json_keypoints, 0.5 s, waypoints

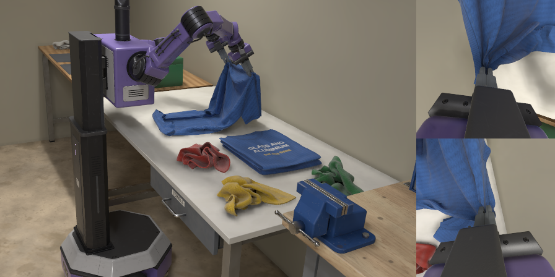R 546 -239 1065, 51 -9 -85, 85 -11 52, 4. L 568 4 1068, 52 -8 -85, -77 40 -51, 4. Base. Camera -589 -1904 1546, 46 81 -37, 88 -48 5
{"right": {"points": [484.6, -227.8, 1167.9, 535.8, -237.5, 1059.1, 556.3, -240.3, 1071.7]}, "left": {"points": [505.2, 13.7, 1170.0, 558.4, 8.3, 1061.9, 576.6, -1.2, 1074.0]}, "base": [0.0, 0.0, 0.000]}

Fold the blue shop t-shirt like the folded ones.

{"right": {"points": [482.7, -226.0, 1168.7, 533.2, -235.9, 1059.5, 555.6, -238.9, 1073.3]}, "left": {"points": [503.7, 15.9, 1171.0, 558.4, 9.7, 1063.9, 574.2, 1.5, 1074.4]}, "base": [-0.7, 0.0, 0.004]}
